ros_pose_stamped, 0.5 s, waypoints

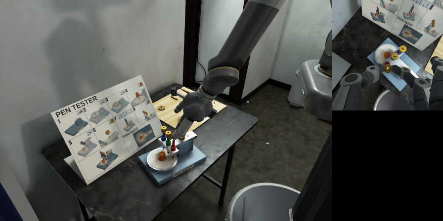R 544 208 197, 46 4 -89, 8 -100 0, 17, tips 0 -21 176, 30 107 170, 0 20 178, -30 107 170. Base. Camera 368 853 745, 27 -78 -57, -95 -32 -1
pose: {position: {x: 0.5439, y: 0.2081, z: 0.1969}, orientation: {x: -0.971, y: -0.038, z: -0.238, w: 0.009}}
gripper: {position: 0.0172}
thumb: {thumb_x: 0.0000, thumb_y: -0.0210, thumb_z: 0.1761}
index: {index_x: 0.0303, index_y: 0.1072, index_z: 0.1702}
middle: {middle_x: 0.0000, middle_y: 0.0195, middle_z: 0.1777}
ring: {ring_x: -0.0303, ring_y: 0.1068, ring_z: 0.1695}
base: {forward: 0.0000, left: 0.0000, turn_left: 0.000}

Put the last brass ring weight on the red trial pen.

pose: {position: {x: 0.5532, y: 0.2088, z: 0.1852}, orientation: {x: -0.970, y: -0.038, z: -0.241, w: 0.010}}
gripper: {position: 0.0016}
thumb: {thumb_x: 0.0000, thumb_y: -0.0165, thumb_z: 0.1746}
index: {index_x: 0.0303, index_y: 0.1071, index_z: 0.1702}
middle: {middle_x: 0.0000, middle_y: 0.0141, middle_z: 0.1763}
ring: {ring_x: -0.0303, ring_y: 0.1065, ring_z: 0.1699}
